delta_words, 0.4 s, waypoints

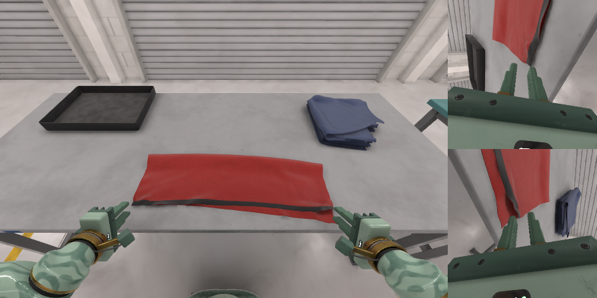R 323 490 183, -1 59 81, 0 -81 59, 20. L -284 489 197, 1 59 81, 0 81 -59, 20. Base. Head 0 49. Camera 1351, 0 75 66, 100 0 0

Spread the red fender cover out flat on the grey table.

R right 2 down 22 away 5 tipaway 5 close 3 L away 1 tipaway 0 B500500500 E499500
